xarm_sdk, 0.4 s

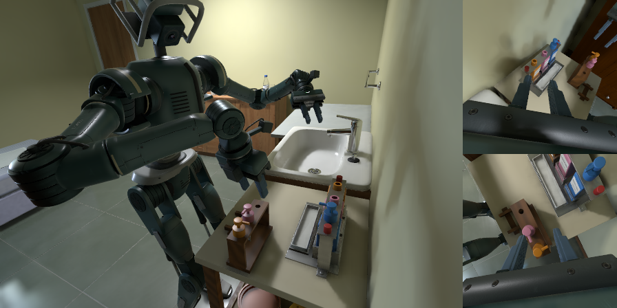R 432 -202 223, 10 36 -93, 97 -26 0, 46. L 496 181 285, 42 -73 -54, -87 -49 -1, 30. Base. Camera 636 -655 546, -45 79 -42, 88 46 -8
right.set_servo_cartesian([431.6, -202.5, 222.6, 179.9, -21.6, 75.1])
right.set_gripper_position(357)
left.set_servo_cartesian([496.4, 180.5, 284.8, -179.0, -57.6, -61.2])
left.set_gripper_position(232)
base.move(0.0, 0.0, 0.0)

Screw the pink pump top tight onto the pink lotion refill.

right.set_servo_cartesian([407.5, -183.9, 194.1, 180.2, -6.1, 81.6])
left.set_servo_cartesian([496.5, 180.7, 284.7, -179.2, -57.6, -61.0])
